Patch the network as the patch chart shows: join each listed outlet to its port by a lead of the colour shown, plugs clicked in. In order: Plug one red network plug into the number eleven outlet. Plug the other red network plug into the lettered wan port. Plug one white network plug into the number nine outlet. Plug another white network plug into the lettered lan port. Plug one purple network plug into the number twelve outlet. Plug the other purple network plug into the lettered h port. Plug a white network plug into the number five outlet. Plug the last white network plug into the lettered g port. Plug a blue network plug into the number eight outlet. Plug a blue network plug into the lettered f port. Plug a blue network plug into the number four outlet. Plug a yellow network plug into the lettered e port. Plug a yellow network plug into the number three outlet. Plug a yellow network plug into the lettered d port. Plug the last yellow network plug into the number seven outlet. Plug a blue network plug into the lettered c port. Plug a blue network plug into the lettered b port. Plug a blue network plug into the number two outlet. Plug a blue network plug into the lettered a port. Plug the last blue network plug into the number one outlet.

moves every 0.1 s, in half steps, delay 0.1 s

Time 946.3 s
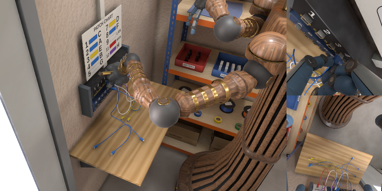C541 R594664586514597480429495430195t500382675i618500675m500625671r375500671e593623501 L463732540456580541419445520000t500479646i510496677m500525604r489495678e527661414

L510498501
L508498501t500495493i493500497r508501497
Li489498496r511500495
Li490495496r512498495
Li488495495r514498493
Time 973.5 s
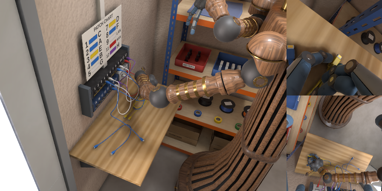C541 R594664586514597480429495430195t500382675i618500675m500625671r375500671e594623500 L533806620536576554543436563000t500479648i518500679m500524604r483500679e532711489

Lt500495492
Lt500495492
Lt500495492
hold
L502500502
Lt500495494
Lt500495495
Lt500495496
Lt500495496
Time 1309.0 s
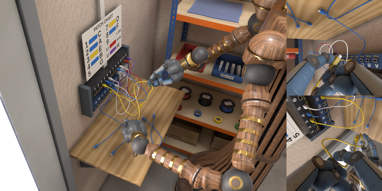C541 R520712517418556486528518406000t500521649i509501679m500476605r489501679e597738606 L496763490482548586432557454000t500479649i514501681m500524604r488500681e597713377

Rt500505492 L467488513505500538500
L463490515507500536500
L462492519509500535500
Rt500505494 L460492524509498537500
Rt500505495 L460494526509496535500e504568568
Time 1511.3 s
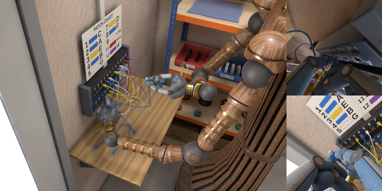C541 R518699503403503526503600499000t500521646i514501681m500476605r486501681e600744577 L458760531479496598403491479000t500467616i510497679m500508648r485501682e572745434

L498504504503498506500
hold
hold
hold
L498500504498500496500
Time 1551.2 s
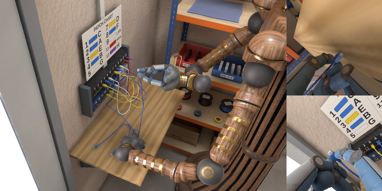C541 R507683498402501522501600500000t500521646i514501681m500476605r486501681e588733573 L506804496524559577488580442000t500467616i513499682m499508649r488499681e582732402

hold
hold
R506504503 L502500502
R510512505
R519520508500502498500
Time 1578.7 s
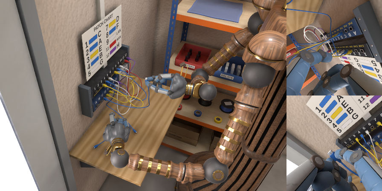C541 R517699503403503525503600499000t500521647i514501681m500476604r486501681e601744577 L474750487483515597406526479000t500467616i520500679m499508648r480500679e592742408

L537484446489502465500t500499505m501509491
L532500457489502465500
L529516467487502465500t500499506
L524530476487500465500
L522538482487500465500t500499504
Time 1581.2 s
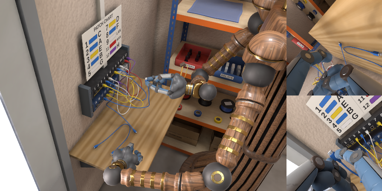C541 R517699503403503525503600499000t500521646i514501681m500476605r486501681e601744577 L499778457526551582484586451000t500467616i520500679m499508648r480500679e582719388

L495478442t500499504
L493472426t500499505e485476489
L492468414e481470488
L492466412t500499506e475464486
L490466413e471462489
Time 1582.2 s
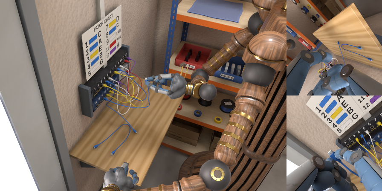C541 R517699503403503525503600499000t500521646i514501681m500476605r486501681e601744577 L494765418527552581484586451000t500467616i520500679m499508648r480500679e576704381

L502496498t500499505
hold
Lt500499506
R504500502
R504510498498498496500
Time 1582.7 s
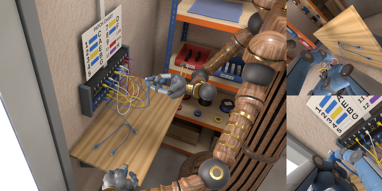C541 R517699503403503525503600499000t500521647i514501681m500475604r486501681e601744577 L494764416527552581484586451000t500467616i520500679m499508648r480500679e575703381

R503524492495494492500 Lt500499503
R503540484495488490500
R502558478493484487500e521514512
R502574474490480483500 Lt500499504
R499584470488476479500 Lt500499505
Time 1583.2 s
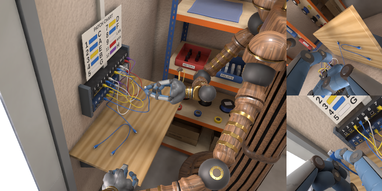C541 R517710498402514515513599495000t500521646i514501681m500476605r486501681e605747578 L494764416527552581484586451000t500467616i520500679m499508648r480500679e575703381

R501588466488474477500
R501588466490474477500 Lt500499506
R499588466492472477500
R499586468494472476500
R499582470498472476500 Lt500499503
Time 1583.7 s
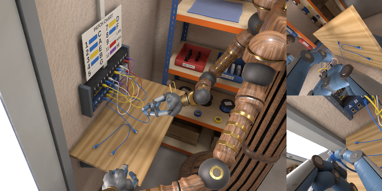C541 R516736487407535490536593492000t500521647i514501681m500475604r486501681e616753583 L494764416527552581484586451000t500467616i520500679m499508648r480500679e575703381

R498576472502472478500
R498570474506474479500
R498564476512476481500 Lt500499504
R498556478521478482500 Lt500499505
R498548480525478484500
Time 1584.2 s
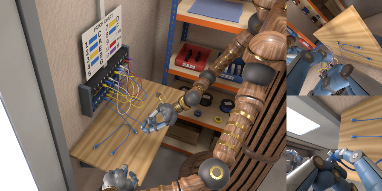C541 R515757479420553473553584508000t500521646i514500681m500476605r486501681e616753587 L494764416527552581484586451000t500467616i520500679m500508648r480500679e574703381

R496546482527478486500 Lt500499506
R498546482527478486500
R498544482527478486500
R498544482525476488500 Lt500499503
R496544482525476488500
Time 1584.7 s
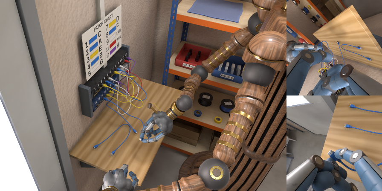C541 R514770474432568474558572537000t500521647i514500681m500476604r486501681e602744587 L494764416527552581484586451000t500467616i520500679m500508648r480500679e575703381

R496546482525476486500
R498546480523474486500 Lt500499504
R498544480521474486500 Lt500499505
R498544482521476486500
R499544484519476486500 Lt500499506
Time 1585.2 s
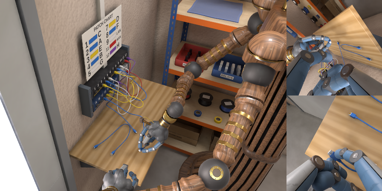C541 R513786467448583478553551568000t500521646i514500681m500476605r486501681e589734581 L494764416527552581484586451000t500467616i520500679m500508648r480500679e575703381

R499540484515480487500
R499536488513484489500e471466466
R501532492509490491500e469464473 Lt500499503
R499530494505496493500e480474476
R500528496503498494500
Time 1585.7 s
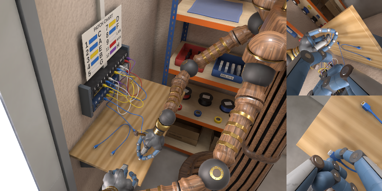C541 R513797464460590483546536581000t500521647i514500681m500475604r486501681e581725573 L494764416527552581484586451000t500467616i520500679m500508648r480500679e575703381

R502526496501498494500 Lt500499504
R500522498501500494500 Lt500499505
R502520498502500496500
R502514498 Lt500499506
R502508500500500498500
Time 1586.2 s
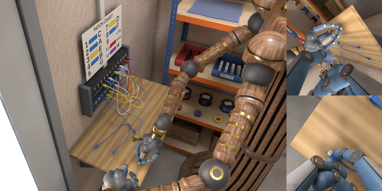C541 R512805462465593484547532582000t500521646i514500681m500476605r486501681e580724568 L494764416527552581484586451000t500467616i520500679m500508648r480500679e575703381

R502502500
Lt500499503
Lm500509492
hold
Lt500499504
R502498500 Lt500499505
R500498496
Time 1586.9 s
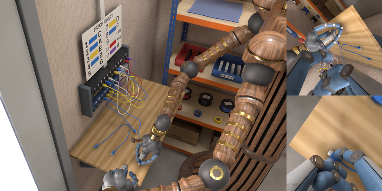C541 R512805462466593484547531582000t500521647i514500681m500476604r486501681e580724567 L494764416527552581484586451000t500467616i520500679m499508648r480500679e575703381

R495500492 Lt500499506
R495500488
R495500484
R493500485 Lt500499503
R493500487500500502500
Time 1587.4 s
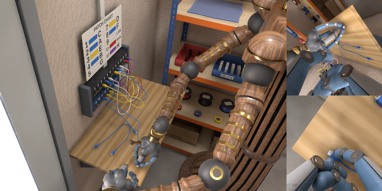C541 R510806459466593484548531582000t500521647i514500681m500476604r486501681e579722563 L494764416527552581484586451000t500467617i520500679m499508649r480500679e575703381

R495500488
R495500492
R497500494 Lt500499504
Lt500499505
R502500500
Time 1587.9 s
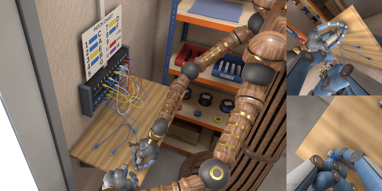C541 R508806456466593485547531582000t500521647i515500681m500476604r487502680e579720559 L494764416527552581484586451000t500467616i520500679m499508648r480500679e575703381

Lt500499506
hold
Rt500505493i507500501r492500501 Lt500499503
Ri508500501
Rt500505494i508500501
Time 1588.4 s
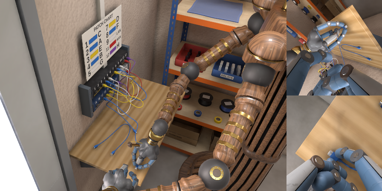C541 R508807456466593485547531582000t500521646i516500682m500476604r487502680e579720558 L494764416527552581484586451000t500467616i520500679m499508648r480500679e575703381

Rr492500501
Rt500505495i500501500r492500501 Lt500499504
Rt500505496i497500500 Lt500499505
Rr490501502
Rt500505496r487502504 Lt500499506
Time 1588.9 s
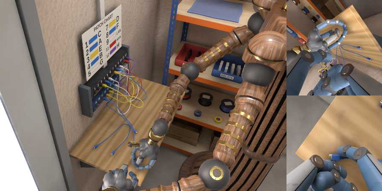C541 R508807456466593484547531582000t500521649i522500683m500475604r480501679e579720559 L494764416527552581484586451000t500467616i520500679m499508648r480500679e575703381

Rr485503506
Rt500505492r490503505 Lt500499503
Rt500505492r495503503
Rt500505492r498503503
Rt500505493r500503502
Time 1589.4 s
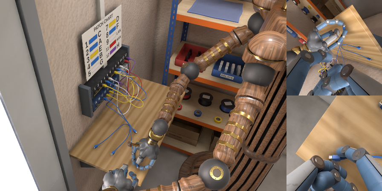C541 R508806456466593484547531582000t500521647i520500683m500476604r477502680e579720559 L494764416527552581484586451000t500467616i520500679m499508648r480500679e575703381

Rt500505494r501503502 Lt500499504
Rr499502502 Lt500499505
Rt500505495r496502503 Lt500499506
R500502504t500505496r493501503
R502496504r490501503
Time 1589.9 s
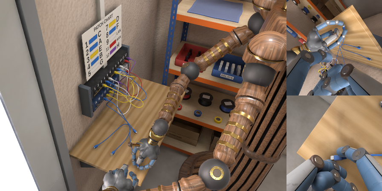C541 R509806455466593484547531582000t500521648i520500683m500475604r481502681e579720559 L494764416527552581484586451000t500467616i520500679m499508648r480500679e575703381

R505486506500502502500r491500501 Lt500499503
R508472503500504502500t500505492
R510462503500504504500i501500499r497499499
R510458505498504504500t500505492i505500500r502498498
R510462505498504502500t500505493i508500500r503498497 Lt500499504
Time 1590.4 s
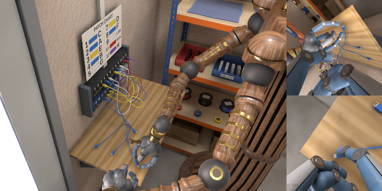C541 R510800456464592485549533581000t500521647i520500682m500476605r472502682e578720561 L494764416527552581484586451000t500467616i520500679m499508648r480500679e575703381

R506470503500504502500i506500500 Lt500499505
R504480504t500505494i503500498 Lt500499505
R504490502t500505495i499500498 Lt500499506
Ri498500498
Rt500505496 Lt500499503
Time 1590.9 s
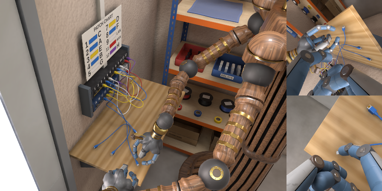C541 R511794457462591485550533580000t500521648i526500680m500476604r475501679e577720564 L494764416527552581484586451000t500467616i520500679m499508648r480500679e575703381

Ri499500499
Rt500505495
hold
Lt500499504
Rt500505493 Lt500499505
R504496504500502500500t500505492 Lt500498506
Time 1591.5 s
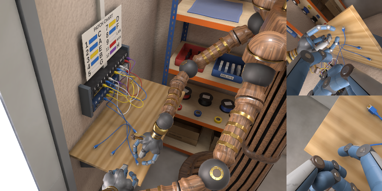C541 R511794457462591485550533580000t500521650i524500679m500476605r475501679e577720564 L494764416527552581484586451000t500467616i520500679m499508648r480500679e575703381

R507494507498506502500
R511490511496512502500
R517486515494518505500t500505495 Lt500499503
R522482520495524507500 Lt500500503m501509491
R528482526493530507500t500505496
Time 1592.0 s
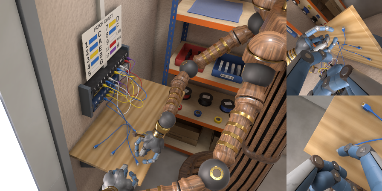C541 R512793458460591486555536575000t500521648i524500679m500475604r475501679e579722566 L494764416527552581484586451000t500466617i520500679m499507649r480500679e575703381

R531480527493534507500 Lt500499504
R531480527493534507500 Lm501509492
R529478528493534507500t500505492 Lt500499505
R531480527493534509500 Lt500499506
R529480528493536509500
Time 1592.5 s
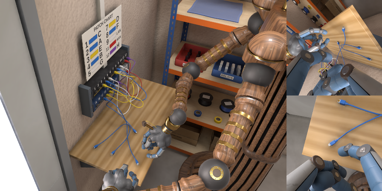C541 R519788466452587492572545553000t500521650i524500679m500476605r475501679e585729571 L494764416527552581484586451000t500467616i520500679m500508648r480500679e575703381

R531482529493536509500t500505494
R529482530495534508500 Lt500499503
R527486532495534510500t500505495
R521492538497534510500t500505496
R516502549499534510500t500505495 Lt500499504
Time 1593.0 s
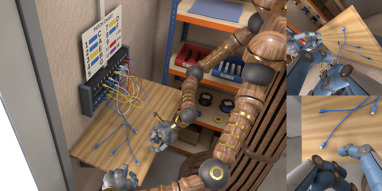C541 R527782475443582504581555520000t500521649i524500679m500475604r475501679e591736573 L494764416527552581484586451000t500467616i520500679m500508648r480500679e575703381

R511512557499536510500
R506520564501536510500t500505492 Lt500499505
R502526568505534510500
R498528570505534510500
R496530571505534510500t500505494
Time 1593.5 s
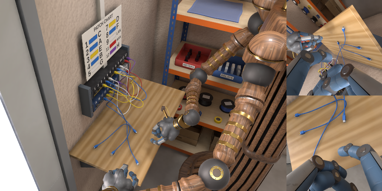C541 R528786491440577523578562493000t500521648i524500679m500476605r475501679e598742575 L494764416527552581484586451000t500467616i520500679m500508648r480500679e575703381

R490526567505530508500 Lt500499503
R486524564505524506500t500505495
R477520558505520506500t500505496
R473518553502516504500t500505495 Lt500499504
R472512543502512502500
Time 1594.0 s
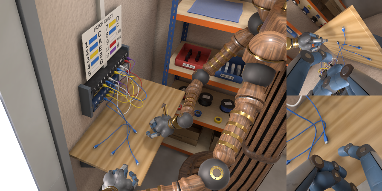C541 R524793510444572541569568476000t500521650i524500679m500475604r475501679e602745579 L494764416527552581484586451000t500467616i520500679m500508648r480500679e575703381

R477508534502508502500t500505492 Lt500499505
R484506524500504502500
R491504515 Lt500499506
R499500508t500505494
Lt500499503
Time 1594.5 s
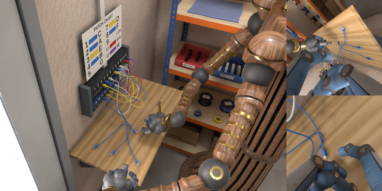C541 R518796518446571545566569472000t500521648i524500679m500476604r475501679e602745581 L494764416527552581484586451000t500467616i520500679m500508648r480500679e575703381

Rt500505495
Rt500505496
R498498502500502500500t500505495
R493498507 Lt500499504
R485500513498500502500t500505492 Lt500499505
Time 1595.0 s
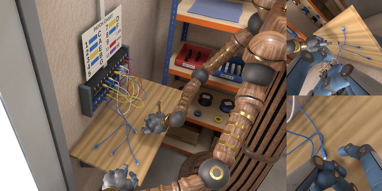C541 R518796519446571546566569471000t500521650i524500679m500476605r475501679e602745581 L494764416527552581484586451000t500467616i520500679m500508648r480500679e575703381

R474502520496502502500 Lt500499505
R464502525496502502500t500505493 Lt500499506
R456502530496502504500
R454504530494502505500 Lt500499503
R458506528t500505495
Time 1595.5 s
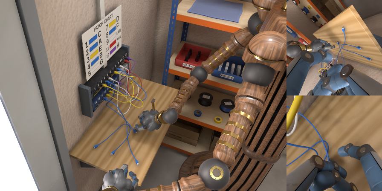C541 R507797525445571545564570468000t500521648i524500679m500475604r475501679e600744583 L494764416527552581484586451000t500467616i520500679m500508648r480500679e575703381

R462508525496500502500t500505496
R466508523498500502500t500505495
R468508519 Lt500499504
R469508517t500505492 Lt500499505
R473508516 Lt500498506
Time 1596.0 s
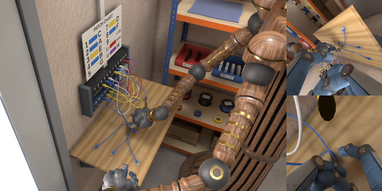C541 R496800531445571544563570467000t500521649i524500679m500476605r475501679e597741585 L494764416527552581484586451000t500467616i520500679m500508648r480500679e575703381

R475508514t500505493
R479508512
R483508510 Lt500499503
R487510507t500505495 Lt500500503m500509491
R489510507t500505496
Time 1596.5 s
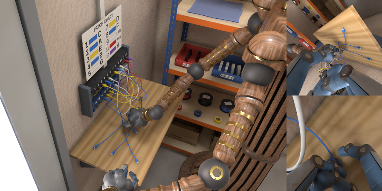C541 R490803534445571544563570467000t500521648i524500679m500475604r475501679e594739584 L494764416527552581484586451000t500467616i520500679m500507649r480500679e575703381

R489508507t500505495 Lt500499504
R487508507 Lm500509492
R488508505t500505492 Lt500499505
R490508505 Lt500499506
R492506505t500505493
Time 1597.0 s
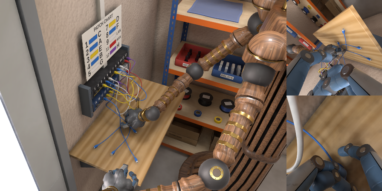C541 R486806536445571544563570467000t500521648i524500679m500476605r475501679e593738583 L494764416527552581484586451000t500467616i520500679m499508648r480500679e575703381

R496502504
R498500504 Lt500499503
Rt500505495
Rt500505496
Lt500499504
